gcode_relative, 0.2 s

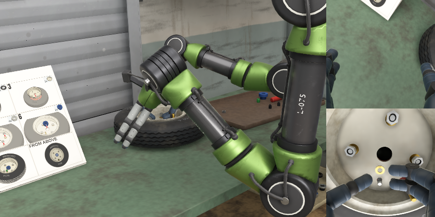R 696 53 59, 0 0 -100, -52 -85 0, 22, tips 0 -20 129, 12 19 131, -12 19 131. L 500 298 152, 58 10 -81, 43 -88 20, 126, tips 0 75 146, 12 -74 146, -12 -74 146. Base. Camera -339 933 505, 72 -63 -29, -66 -75 -4

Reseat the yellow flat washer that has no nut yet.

T1 G91 G1 X-0.4 Y-0.4 Z-8.3 A0.0 B0.0 C0.0 S22.6
